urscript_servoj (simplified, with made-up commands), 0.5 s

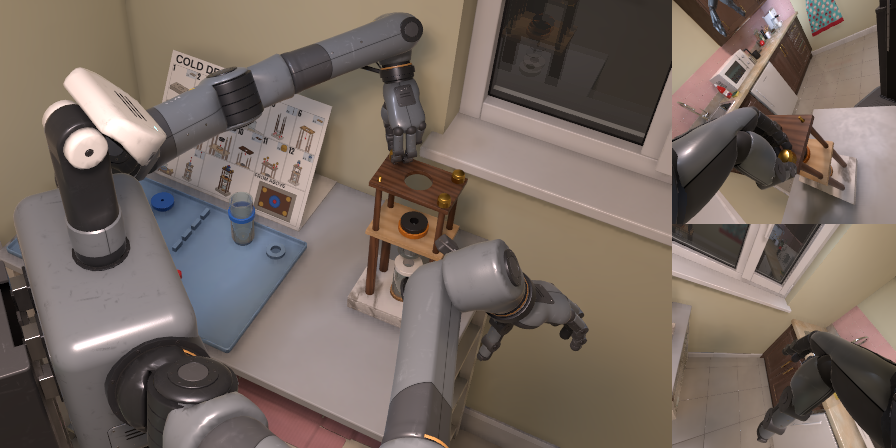R joints 79 94 -65 133 75 -69 64, 542 -223 1337, 0 0 -100, 100 0 0, 96, tips 17 -13 122, 29 106 123, 6 107 125, -18 107 121. L joints 64 45 -32 38 96 -99 -93, 652 353 1159, 1 -1 -100, 9 100 0, 16, tips 17 -30 123, 25 -64 125, 6 -62 124, -13 -42 57. Torso joints 868. Base. Camera -14 -780 2315, 30 62 -72, 91 -40 3
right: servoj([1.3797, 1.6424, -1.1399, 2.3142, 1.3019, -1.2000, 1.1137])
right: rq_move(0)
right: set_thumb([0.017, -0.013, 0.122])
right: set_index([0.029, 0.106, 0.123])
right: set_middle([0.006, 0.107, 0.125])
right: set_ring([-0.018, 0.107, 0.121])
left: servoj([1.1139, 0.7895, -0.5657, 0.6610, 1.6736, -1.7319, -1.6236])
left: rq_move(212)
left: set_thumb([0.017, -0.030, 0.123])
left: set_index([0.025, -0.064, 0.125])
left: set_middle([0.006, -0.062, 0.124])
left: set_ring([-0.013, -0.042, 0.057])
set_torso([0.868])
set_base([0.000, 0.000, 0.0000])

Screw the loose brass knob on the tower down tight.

right: servoj([1.3792, 1.6451, -1.1395, 2.3162, 1.3023, -1.1987, 1.1137])
left: servoj([0.8243, 0.9775, -0.4637, 1.1757, 1.6590, -1.4213, -1.0158])
left: rq_move(200)
left: set_thumb([0.017, -0.028, 0.124])
left: set_index([0.025, -0.066, 0.125])
left: set_middle([0.006, -0.065, 0.124])
left: set_ring([-0.013, -0.041, 0.057])
set_base([0.000, 0.000, -0.0004])
